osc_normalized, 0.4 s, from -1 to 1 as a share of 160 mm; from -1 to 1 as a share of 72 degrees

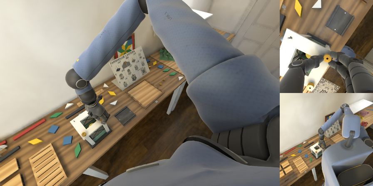R 553 56 207, 0 0 -100, -67 -74 0, 13, tips 0 -18 176, 15 18 177, -15 17 177. Base. Camera 129 -33 901, 58 -26 -77, -40 -91 0

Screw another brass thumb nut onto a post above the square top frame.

[0.005, -0.013, 0.000, 0.005, 0.001, -0.591, 1.00, 0.000, 0.000, 0.000, 0.000, 0.000, 0.000, 0.000, 0.000, 0.000, 0.000, 0.000, 0.000]
